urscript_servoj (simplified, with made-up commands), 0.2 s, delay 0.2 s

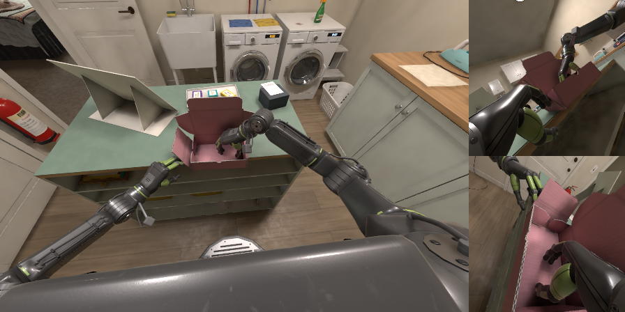R joints 45 25 -52 94 61 -68 -18, 483 -30 867, 1 0 -100, 40 92 1, 49, tips 16 16 124, 24 80 125, 6 80 125, -10 41 66, -21 40 59. L joints -3 57 -35 109 26 19 17, 420 171 870, 58 -53 -62, -45 42 -79, 45, tips 15 -16 124, 23 -75 125, 6 -78 125, -9 -40 66, -21 -39 59. Torso joints 444. Base. Head -6 55. Camera 91 -7 1402, 57 -6 -82, -11 -99 0
right: servoj([0.7805, 0.4440, -0.9002, 1.6415, 1.0581, -1.1909, -0.3165])
right: rq_move(124)
right: set_thumb([0.016, 0.016, 0.124])
right: set_index([0.024, 0.080, 0.125])
right: set_middle([0.006, 0.080, 0.125])
right: set_ring([-0.010, 0.041, 0.066])
right: set_little([-0.021, 0.040, 0.059])
left: servoj([-0.0589, 1.0021, -0.6190, 1.8943, 0.4485, 0.3360, 0.2951])
left: rq_move(135)
left: set_thumb([0.015, -0.016, 0.124])
left: set_index([0.023, -0.075, 0.125])
left: set_middle([0.006, -0.078, 0.125])
left: set_ring([-0.009, -0.040, 0.066])
left: set_little([-0.021, -0.039, 0.059])
set_torso([0.444])
set_base([0.000, 0.000, 0.0000])
set_head([-0.1099, 0.9593])

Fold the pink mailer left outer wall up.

right: servoj([0.7645, 0.4419, -0.9127, 1.6222, 1.0552, -1.1815, -0.3328])
right: rq_move(131)
right: set_thumb([0.015, 0.019, 0.124])
right: set_index([0.025, 0.080, 0.125])
right: set_middle([0.006, 0.081, 0.126])
left: servoj([-0.1605, 0.7517, -0.3374, 2.1694, 0.4651, -0.2666, 0.1642])
left: rq_move(132)
left: set_thumb([0.015, -0.017, 0.124])
left: set_index([0.024, -0.079, 0.125])
left: set_middle([0.006, -0.077, 0.125])
left: set_ring([-0.010, -0.040, 0.066])
left: set_little([-0.021, -0.039, 0.060])
set_base([0.000, 0.000, 0.0001])
